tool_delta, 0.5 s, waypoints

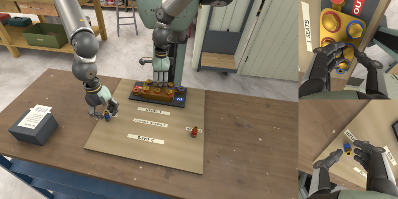R -192 557 476, 8 99 7, 79 -11 61, 29, tips 0 -24 145, 23 22 146, 0 22 147, -23 21 146. L 41 543 657, -2 100 0, 2 0 100, 28, tips 0 22 145, 23 -16 145, 0 -23 147, -23 -16 145. Base. Camera 618, -1 71 70, 100 2 0

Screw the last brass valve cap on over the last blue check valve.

R500500500500500500499t500500500i500500500m500500500r500499500 L501498492500500475505t500503500i500493501m500498500r500493501 B500500500
